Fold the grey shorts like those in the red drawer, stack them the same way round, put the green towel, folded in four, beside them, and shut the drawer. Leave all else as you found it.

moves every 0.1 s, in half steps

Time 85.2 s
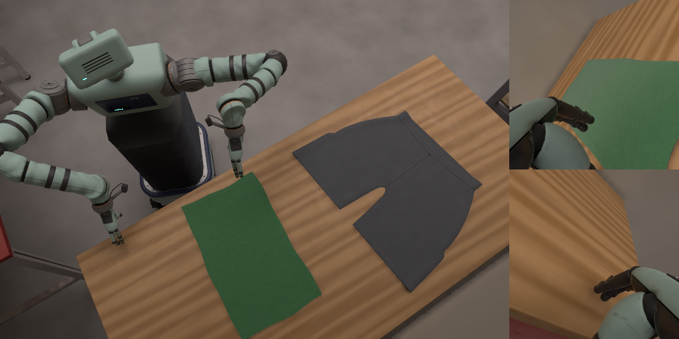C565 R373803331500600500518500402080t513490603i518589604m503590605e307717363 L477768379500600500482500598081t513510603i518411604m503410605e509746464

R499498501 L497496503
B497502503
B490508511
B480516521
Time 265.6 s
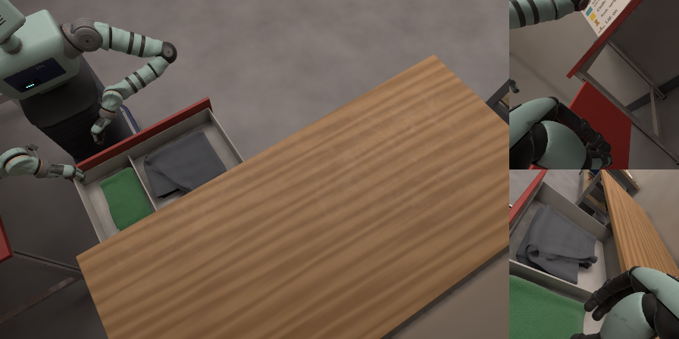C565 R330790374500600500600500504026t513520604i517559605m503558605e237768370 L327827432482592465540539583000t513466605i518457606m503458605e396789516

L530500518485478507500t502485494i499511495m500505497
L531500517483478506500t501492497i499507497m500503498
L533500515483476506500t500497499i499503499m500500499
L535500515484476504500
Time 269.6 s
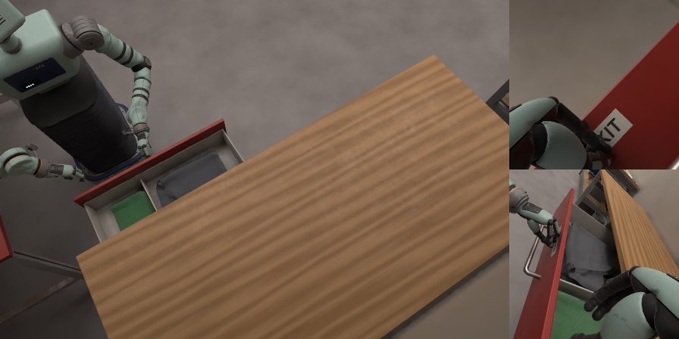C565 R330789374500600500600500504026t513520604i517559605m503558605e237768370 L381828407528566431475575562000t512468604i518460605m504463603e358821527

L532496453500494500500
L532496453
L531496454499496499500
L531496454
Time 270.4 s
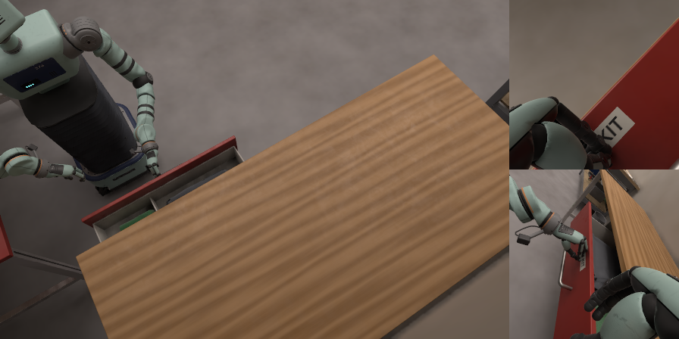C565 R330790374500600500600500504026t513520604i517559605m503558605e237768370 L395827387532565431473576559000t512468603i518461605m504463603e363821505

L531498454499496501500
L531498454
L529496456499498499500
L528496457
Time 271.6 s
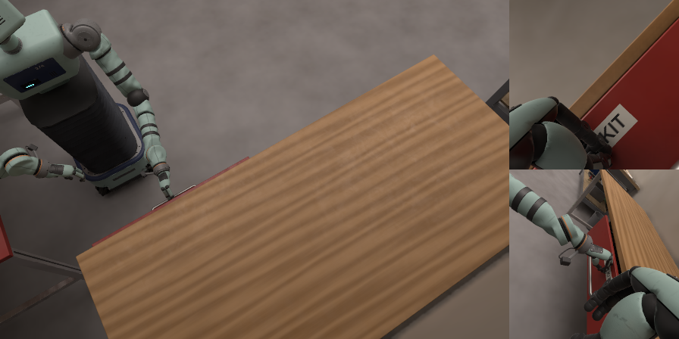C565 R330790374500600500600500504026t513520604i517559605m503558605e237768370 L410828364535564432471577557000t512468603i518461605m504463603e364814477

L508496489500498500500
L506496494
L503496497
hold
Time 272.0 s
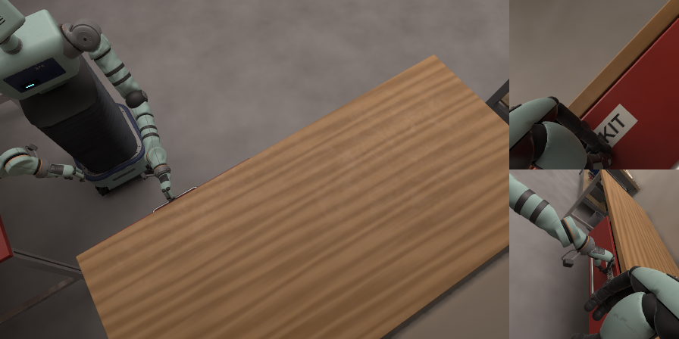C565 R330790374500600500600500504026t513520604i517559605m503558605e237768370 L411828363536564432470577557000t512468603i518460605m504463603e363813475

hold
L503496497
L506496494499500499500
L508496491497500497500
L508496489497500497500
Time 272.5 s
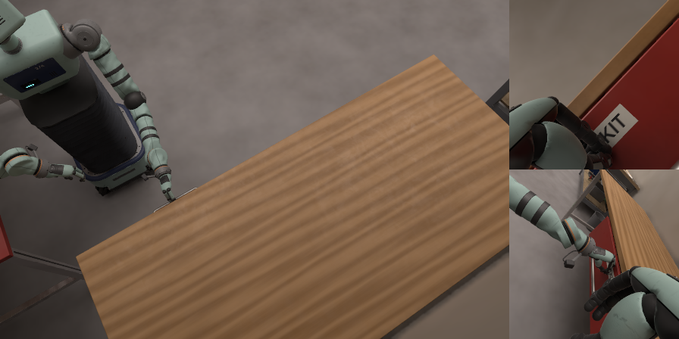C565 R330790374500600500600500504026t513520604i517559605m503558605e237768370 L412828361536563431471578556000t512468603i518461605m504463603e361812472

L508496489496500499500
L508496489
L506496491499500499500
L503498494499500499500
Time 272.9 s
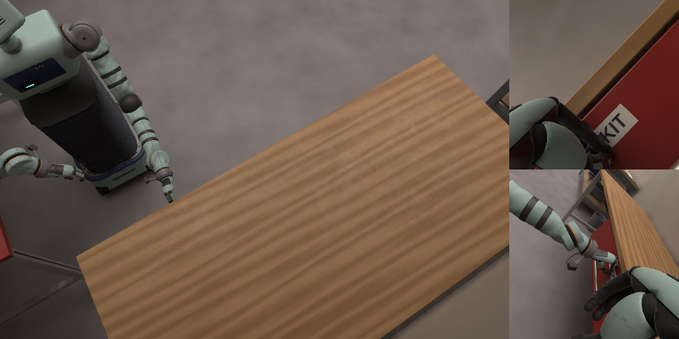C565 R330790374500600500600500504026t513520604i517559605m503558605e237768370 L413828359537561430472579554000t512468603i518461604m504463603e358811467

L503498497
hold
L503498497500500500500
Lt500497499
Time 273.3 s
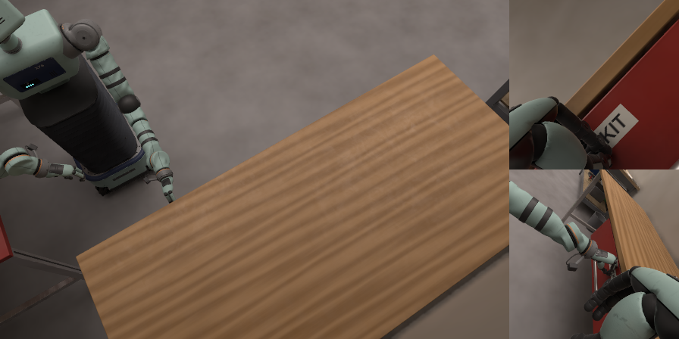C565 R330789374500600500600500504026t513520604i517559605m503558605e237768370 L413828359537560429472580553000t512468603i518461604m504464603e357811466

Li501497501
Rt500497500i500503500m500503500 L501498499
Rt500492500i500508500m500509500 L499496504t499508502i502486504m499484505
Rt500486500i500514500m500514500 L494494511500500500500t500527503i502465504m499468507
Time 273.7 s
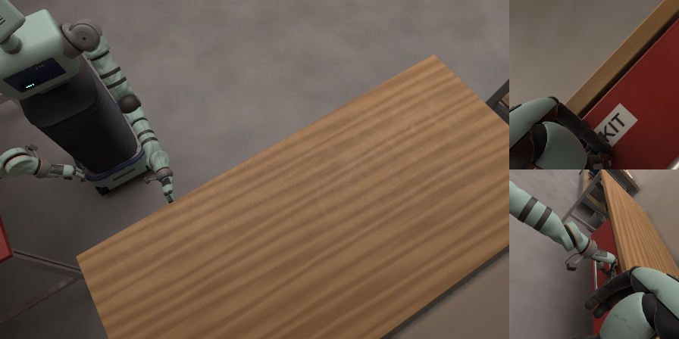C565 R330790374500600500600500504035t513515604i518563605m503563605e237768370 L413828360537560430472580554000t512471604i519458606m504459604e357811467

Rt500483500i500517500m500517500 L489490520t500543499i502456501m499452503
Rt500481500i500518500m500518500 L486484526i500453496m500457500
Rt500482499i500517499m500518500 L483482531i500460493m501463497
L480486534i499466488m501472494
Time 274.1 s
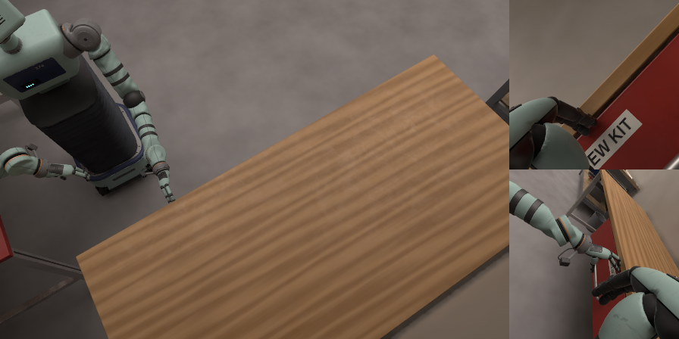C565 R330789374500600500600500504080t512493604i518586605m503585605e237768370 L409826366538560430472580553081t512510603i519413605m504413606e359815476

Ri500506499 L475492540i498486494m501484495
L472490543t500501500i499499500m500498500e513514552
Rt500499500 L472488545i500505502m500505502e513512549
L474488544t500499500i500505502m499507502e507510547
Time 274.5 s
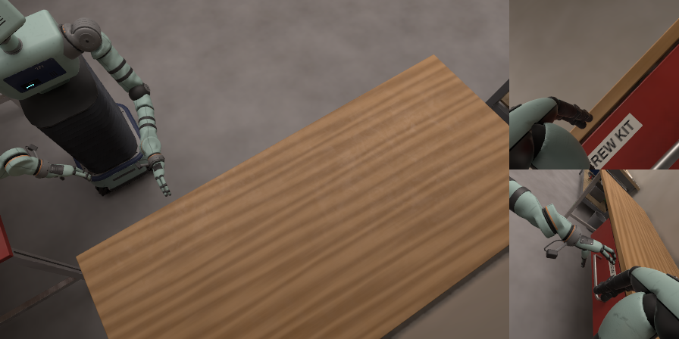C565 R330790374500600500600500504080t512490603i518588605m503589605e237768370 L403825375537560430472580553081t512512603i518409603m504407604e362819488

L473490541501502501500m500504501e505508544
L475492543m500502501e503508542
L473492541501502501500t501500500e503506542
L473492541501502501500
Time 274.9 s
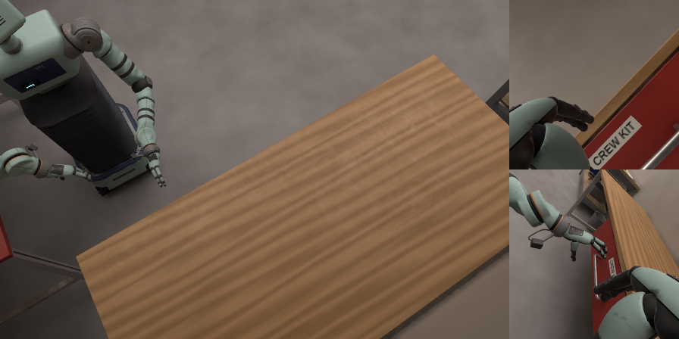C565 R330790374500600500600500504080t512489603i518588605m503589605e237768370 L398823384536562430472579555081t513511603i518410604m504410605e363821499

L473492541503504500500
L475492543503504500500
L478492537501502501500
L482494530501502501500
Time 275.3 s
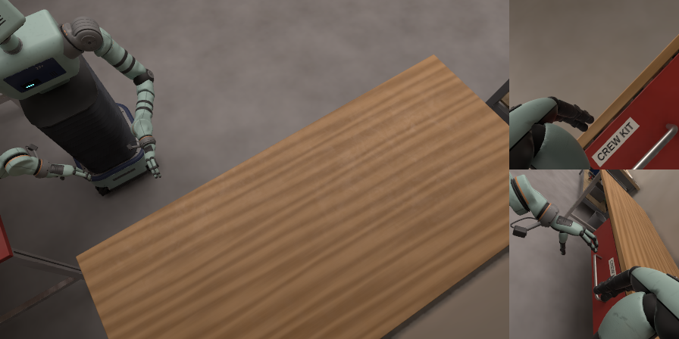C565 R330790374500600500600500504080t512489603i518588605m503589605e237768370 L392822393534563431472577557081t513511603i518410604m504410605e363821509

L486496523
L490496516501502501500
L494496509
hold
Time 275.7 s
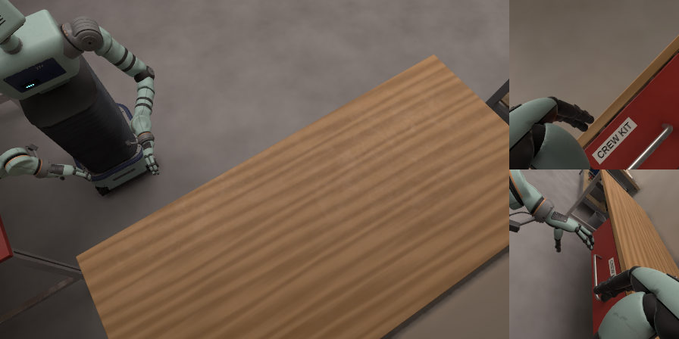C565 R330790374500600500600500504080t512489603i518588605m503589605e237768370 L391822396533564431472577558081t513511603i518410604m504410605e363821513

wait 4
L500496503
hold
hold
hold
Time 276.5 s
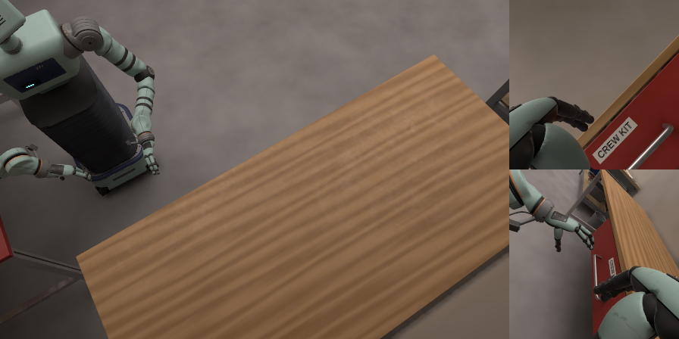C565 R330790374500600500600500504080t512489603i518588605m503589605e237768370 L391822396533564431472577558081t513511603i518410604m504410605e363821513

hold
hold
hold
hold
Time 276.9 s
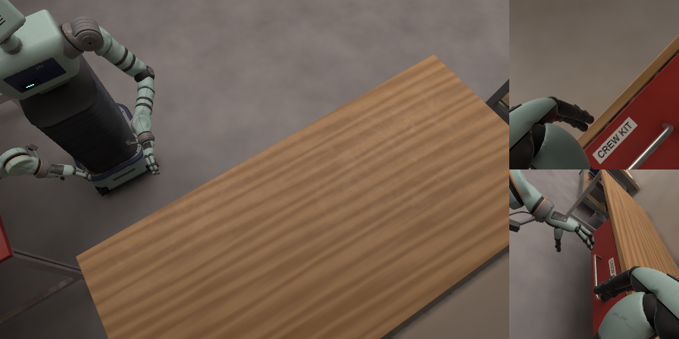C565 R330790374500600500600500504080t512489603i518588605m503589605e237768370 L391822396533564431472577558081t513511603i518410604m504410605e363821513

hold
hold
hold
hold
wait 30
done
